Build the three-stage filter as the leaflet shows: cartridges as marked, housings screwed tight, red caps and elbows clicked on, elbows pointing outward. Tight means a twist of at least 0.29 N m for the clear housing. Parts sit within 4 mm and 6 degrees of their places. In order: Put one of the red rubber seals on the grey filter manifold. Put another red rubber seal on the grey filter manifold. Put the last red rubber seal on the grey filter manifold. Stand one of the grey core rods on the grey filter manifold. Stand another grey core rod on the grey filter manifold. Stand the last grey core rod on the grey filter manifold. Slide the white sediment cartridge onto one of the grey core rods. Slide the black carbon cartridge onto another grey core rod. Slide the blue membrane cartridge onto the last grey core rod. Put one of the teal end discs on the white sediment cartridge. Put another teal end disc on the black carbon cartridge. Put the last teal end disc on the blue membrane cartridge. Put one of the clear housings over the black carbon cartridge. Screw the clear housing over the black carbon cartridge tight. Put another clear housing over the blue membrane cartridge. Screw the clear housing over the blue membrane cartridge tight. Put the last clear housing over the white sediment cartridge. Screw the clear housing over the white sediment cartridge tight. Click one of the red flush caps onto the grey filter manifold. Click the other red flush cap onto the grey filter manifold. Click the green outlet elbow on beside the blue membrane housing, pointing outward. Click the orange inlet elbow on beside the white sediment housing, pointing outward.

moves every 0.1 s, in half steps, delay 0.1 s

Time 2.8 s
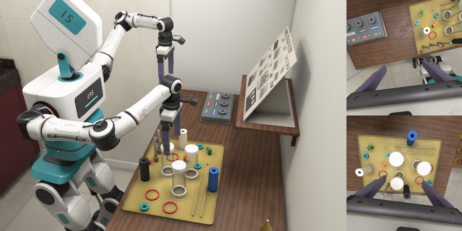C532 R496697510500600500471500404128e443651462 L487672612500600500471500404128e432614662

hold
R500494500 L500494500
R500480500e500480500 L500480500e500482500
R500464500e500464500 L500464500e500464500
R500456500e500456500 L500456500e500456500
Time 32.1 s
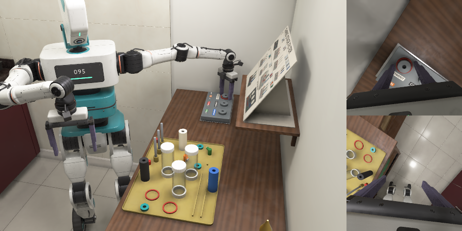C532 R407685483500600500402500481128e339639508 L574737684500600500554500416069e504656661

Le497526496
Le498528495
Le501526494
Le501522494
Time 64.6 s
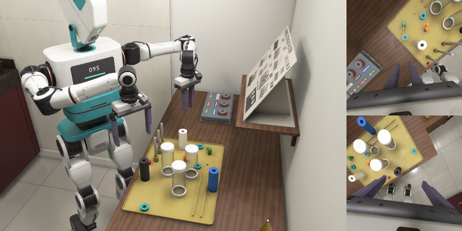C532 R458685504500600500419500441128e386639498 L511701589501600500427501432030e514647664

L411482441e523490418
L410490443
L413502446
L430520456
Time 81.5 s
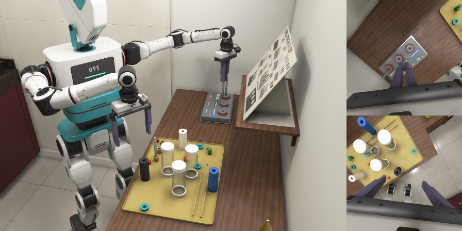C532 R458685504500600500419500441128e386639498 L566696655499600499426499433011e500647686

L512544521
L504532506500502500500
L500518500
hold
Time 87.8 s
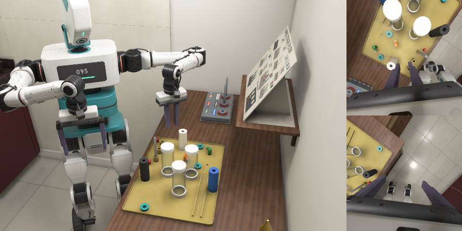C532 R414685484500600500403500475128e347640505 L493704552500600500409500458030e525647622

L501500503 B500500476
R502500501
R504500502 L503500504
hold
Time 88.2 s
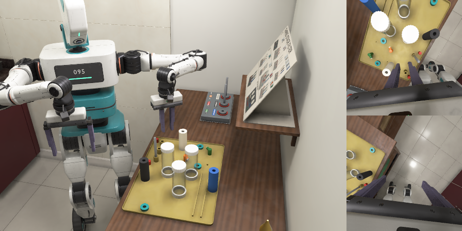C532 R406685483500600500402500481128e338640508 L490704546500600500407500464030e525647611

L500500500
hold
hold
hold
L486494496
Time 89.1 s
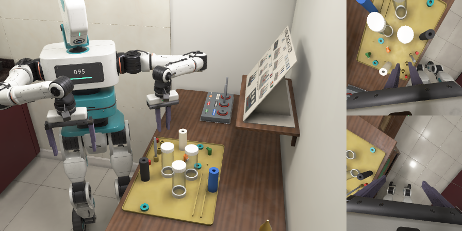C532 R407685483500600500402500481128e339640508 L484702544500600500407500463030e525647605

L464520488
L478524494
L492522498
L498512499
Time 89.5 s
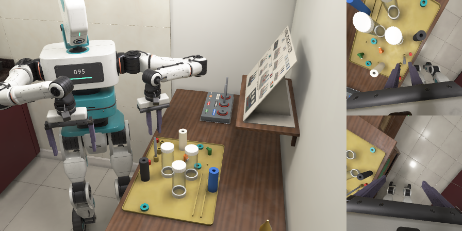C532 R407685483500600500402500481128e339640508 L476705541500600500407500462030e525649597

hold
hold
L503516499
L503534499498498499500
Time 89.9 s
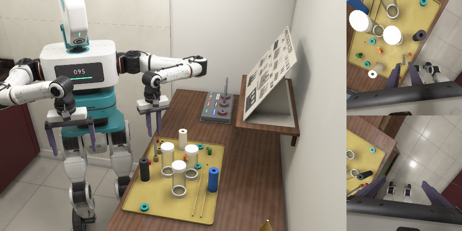C532 R407685483500600500402500481128e339640508 L475706541500600500407500462030e525649597

L502544501
L500542500500500500500
L500532500
L500522500
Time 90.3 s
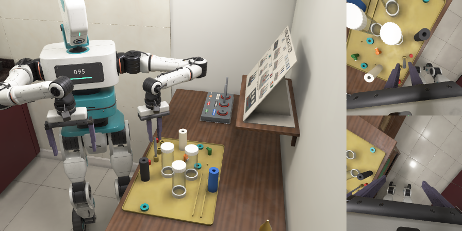C532 R407685483500600500402500481128e339640508 L476715541500600500408500461030e525651598

L500512500
hold
hold
L500498500500500500470
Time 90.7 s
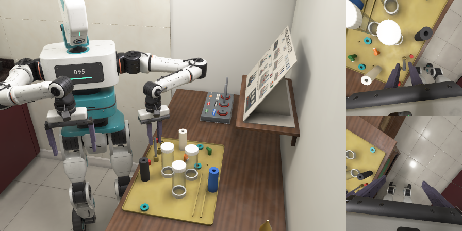C532 R407685483500600500402500481128e339640508 L476718541500600500408500462030e525652598

hold
L500500500
hold
hold
hold
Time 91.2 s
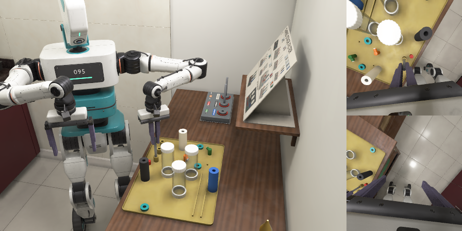C532 R407685483500600500402500481128e339640508 L476718541500600500408500462011e525652598

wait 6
L501480503
L501456503
L505430503
L515410507
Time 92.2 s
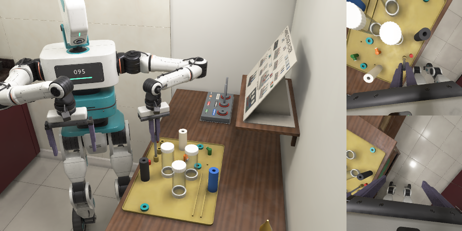C532 R407685483500600500402500481128e339640508 L476711541500600500408500462011e525650598

L534410516
L556420526500498500500
L572436536500496500500
L576450540
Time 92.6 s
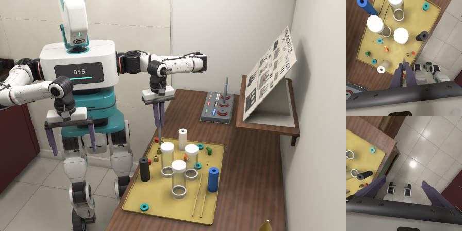C532 R407685483500600500402500481128e339640508 L483694545500600499408499461011e525647604

L567466536503498499500
L556478531
L553488533501498498500
L559496539501496498500
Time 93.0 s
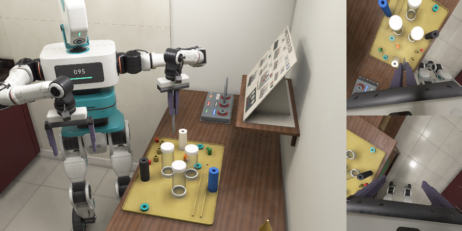C532 R407685483500600500402500481128e339640508 L498686553500600500409499460011e525646618

L573500552501496498500e486504568
L582502560500496500500e480508577
L583502567500496500500e473506578
Re500498500 L581504573501496498500e466486577
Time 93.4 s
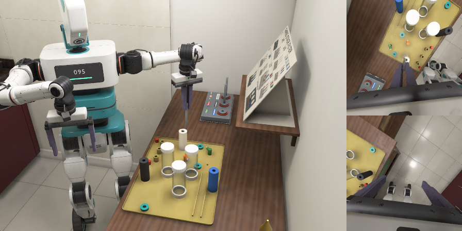C532 R407685483500600500402500481128e339640508 L514685563499600499410499457011e521646633

L577506576501496498500e460470576
L575506577501496498500e455456574
L573506580501496498500e450444565
L569506583501496498500e453452553
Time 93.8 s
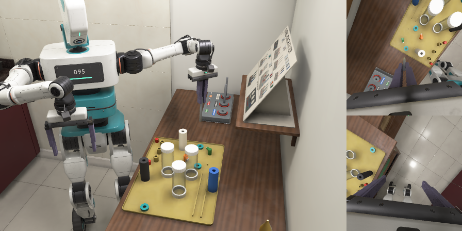C532 R407685483500600500402500481128e339639508 L531687580499600500411499454011e513641650

L566504586499496497500
L562506589499496497500
L556510592501496498500
L554512593503496499500
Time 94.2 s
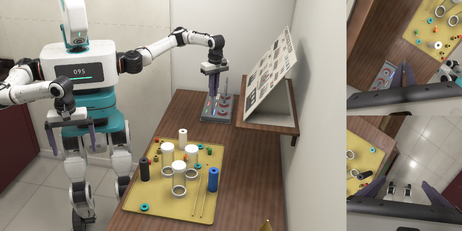C532 R407685483500600500402500481128e339639508 L546688599500600499412499452011e503634660

L548516595
L544520595500496500500
L540528594
L536538589501496498500
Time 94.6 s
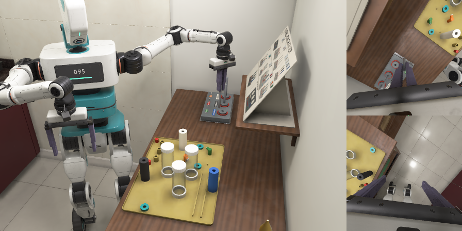C532 R407685483500600500402500481128e339639508 L557691620499600499414499449011e498635665

L527548570
L517552548
L509544524
L503532508
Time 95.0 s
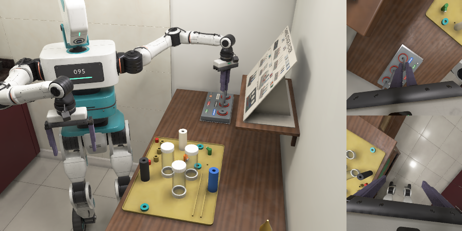C532 R407685483500600500402500481128e339639508 L563702636500600499415499448011e495638668

L500516500
L500504500
L500500500
hold
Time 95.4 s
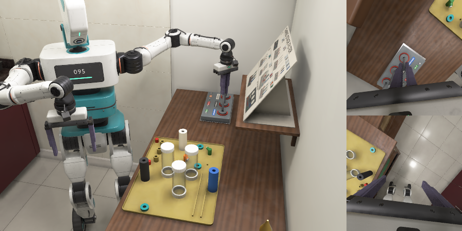C532 R407685483500600500402500481128e339639508 L564706637500600499415500448011e495639669

hold
L500502500502500501500
L500504500
L500508500
L500510500e499512502
L500510500
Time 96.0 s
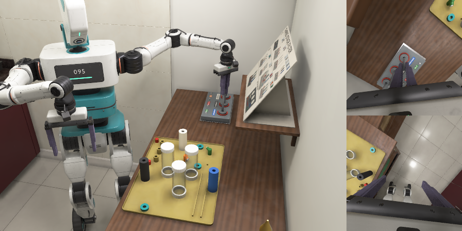C532 R407685483500600500402500481128e339639508 L564707637500600500415500448011e496639668

L500510500
L500512500
L500512500
L500510500
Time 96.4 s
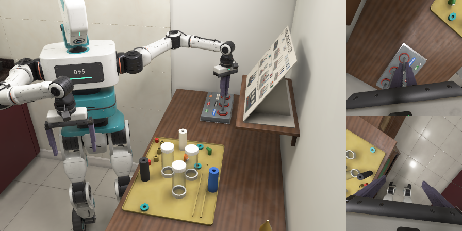C532 R407685483500600500402500481128e339639508 L564709637500600500415500448011e496641669

L500506500500500500514
L500504500500500500510
hold
hold
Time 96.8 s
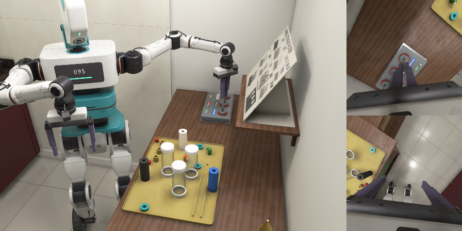C532 R407685483500600500402500481128e339639508 L564711637500600500415500448011e496642668

hold
hold
hold
hold
L500480500
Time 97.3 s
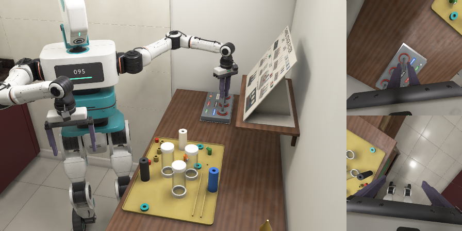C532 R407685483500600500402500481128e339639508 L564711637500600500415500448021e496642668

L497456496
L490436489
L479428475500498500536
L461440451
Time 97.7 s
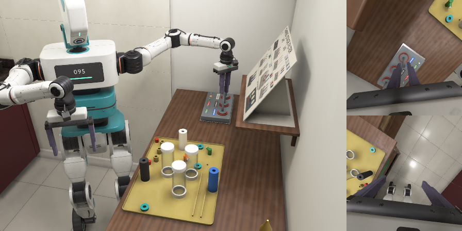C532 R407685483500600500402500481128e339639508 L563702636500600500415500448021e495639668

L445462428498500499500
L437484418
L434500414498500499500
L433510411496500500500
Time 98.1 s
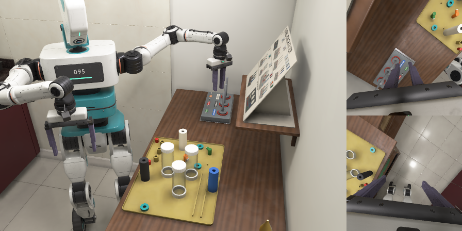C532 R407685483500600500402500481128e339639508 L550693620502600500415501447053e493635669

L433514411
L432514413496498500500e519512487
L434516414
L435516412496500500500
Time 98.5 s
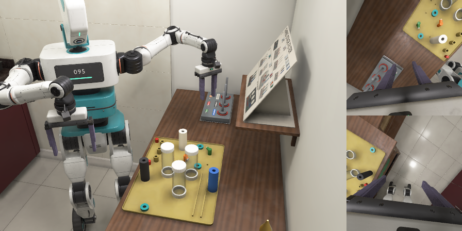C532 R407685483500600500402500481128e339639508 L537695603503600498415501447057e496636668

L435516412
L434516414497500501500
L433520416496500500500
L437528418
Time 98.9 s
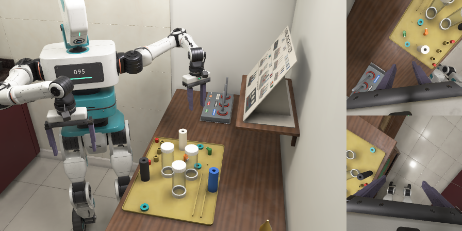C532 R407685483500600500402500481128e339639508 L521700582503600496416501446057e507636657

L441536422
L454544439497500501500e540518442
L467548458
L482542476
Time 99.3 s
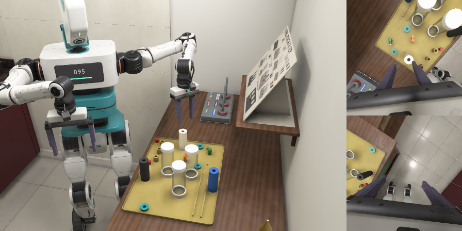C532 R407685483500600500402500481128e339639508 L509708567504600495416500446057e516639644

L493532492
L498516499
L500504500498500499500
hold
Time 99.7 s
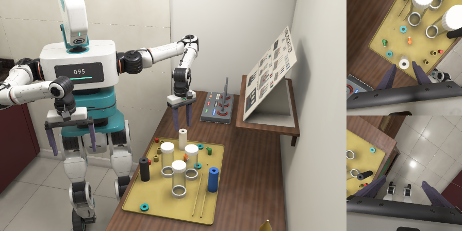C532 R407685483500600500402500481128e339639508 L507714565504600495416500446057e517639642

hold
L500516500
L500534500
L502542501
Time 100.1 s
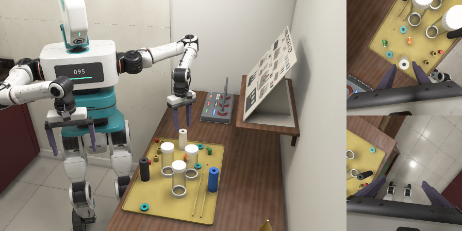C532 R407685483500600500402500481128e339639508 L507715565504600494416500446057e517639642

L500542500
L500532500
L500520500
L500510500
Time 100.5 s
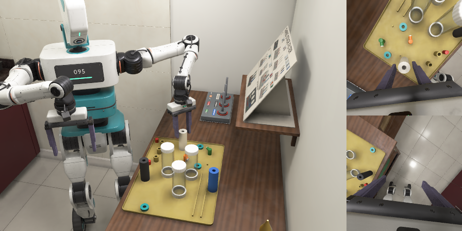C532 R407685483500600500402500481128e339639508 L507724565504600494416500446057e518639640

hold
hold
L500500500500500500468
hold
hold
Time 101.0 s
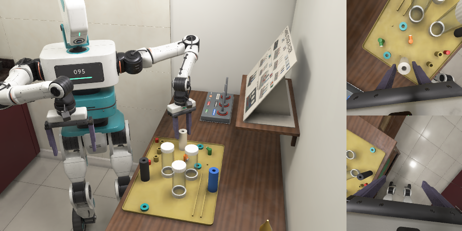C532 R407685483500600500402500481128e339639508 L507725565504600494416500446057e518639640

hold
hold
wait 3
L501482503
L506460507
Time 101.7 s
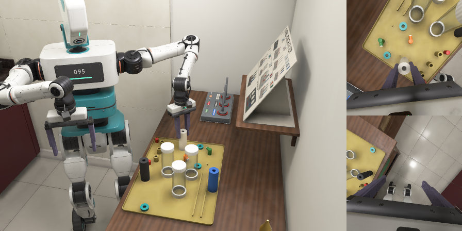C532 R407685483500600500402500481128e339639508 L507725565504600494416500446038e518639640

L514440526e477494540
L526432548500498500500e462490564
L536436565500496500500
L542444577
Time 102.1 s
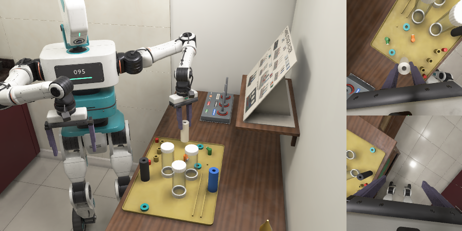C532 R407685483500600500402500481128e339640508 L511713570504600493416500446038e512637649

L543452582502498501500
L546458585502496501500e436494561
L548464586e440502554
L550468587501496498500
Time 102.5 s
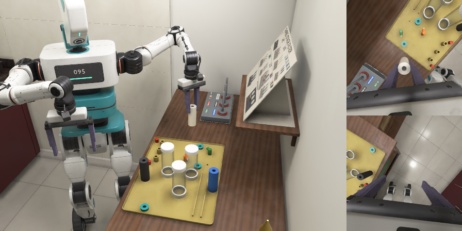C532 R407685483500600500402500481128e339640508 L520702588504600494417499444038e498634665

L549468589
L549468589503496499500
L547468588502496501500
L549470589502496501500e469506519
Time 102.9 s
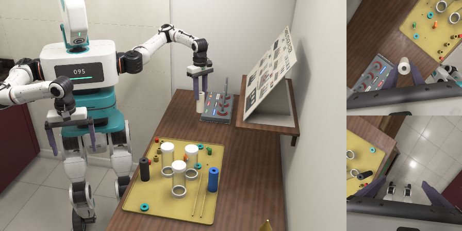C532 R407685483500600500402500481128e339639508 L531695608504600494419500442038e486634674

L549470589501496498500e480524515
L550470587501496498500e494532508
L549470589503496499500e498518504
L549470589503496499500e500500500
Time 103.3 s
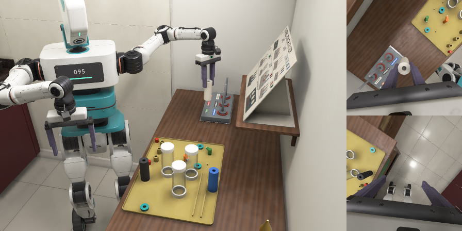C532 R407685483500600500402500481128e339639508 L542688628504600493420499439038e482638677

L549468589
L550468587503496499500
L552470588
L552472588504496497500
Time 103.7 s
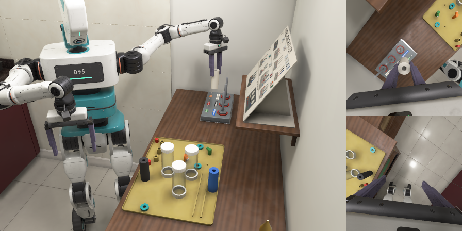C532 R407685483500600500402500481128e339639508 L553681647504600493422499437038e483636676

L552474588
L552478588503496499500
L551488585503496499500
L549498580504496497500
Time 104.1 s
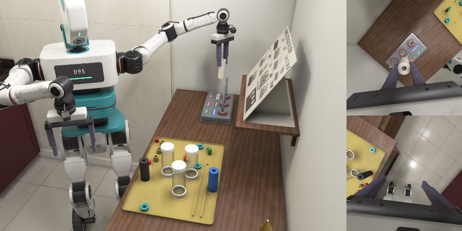C532 R407685483500600500402500481128e339639508 L564675667504600493424498435038e490632671

L539514567
L530532554
L522538532503498499500
L514534513
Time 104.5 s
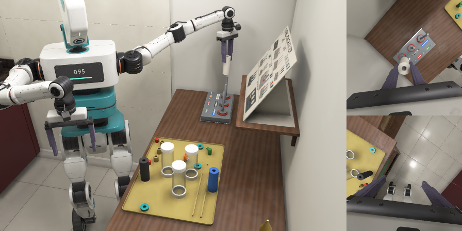C532 R407685483500600500402500481128e339639508 L572678682505600493425499434038e500631662

L505520503
hold
L500500500
hold
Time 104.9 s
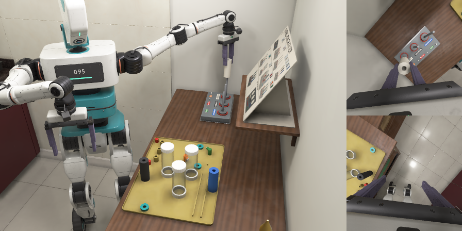C532 R407685483500600500402500481128e339639508 L573683684505600494425500434038e502633662

hold
L501502498
L504502497
L504506497
L503510499
